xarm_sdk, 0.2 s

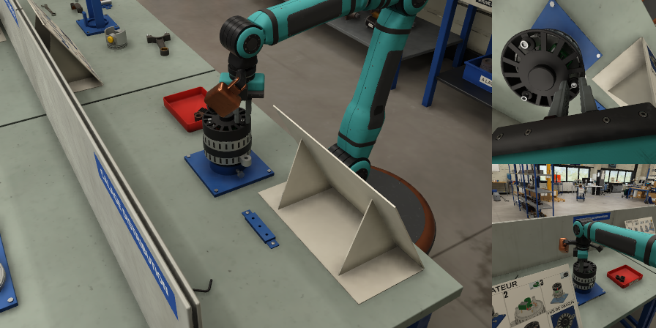R 454 117 186, 0 0 -100, -94 34 0, 17. Base. Camera 765 1186 894, -23 -76 -61, -96 29 -1
arm.set_servo_cartesian([454.4, 116.8, 185.8, -179.9, 0.0, -109.7])
arm.set_gripper_position(134)
base.move(0.0, 0.0, 0.0)

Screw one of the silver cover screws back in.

arm.set_servo_cartesian([454.3, 116.4, 185.8, -179.9, 0.3, -82.5])
